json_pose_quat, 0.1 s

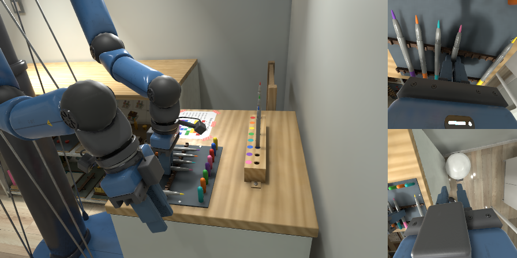R 510 -352 913, 34 0 -94, 0 -100 0, 24. L 426 -96 822, -12 0 -99, 0 -100 0, 10. Base. Camera 676 -674 1273, -24 85 -48, 97 22 -9
{"right": {"position": [0.510, -0.352, 0.913], "rotation": [0.002, -0.985, 0.000, -0.171], "gripper": 0.024}, "left": {"position": [0.426, -0.096, 0.822], "rotation": [0.002, -0.998, 0.002, 0.060], "gripper": 0.010}, "base": [0.000, 0.000, 0.000]}

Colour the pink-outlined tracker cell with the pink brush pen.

{"left": {"position": [0.426, -0.096, 0.835], "rotation": [-0.006, -0.998, -0.011, 0.068], "gripper": 0.000}}
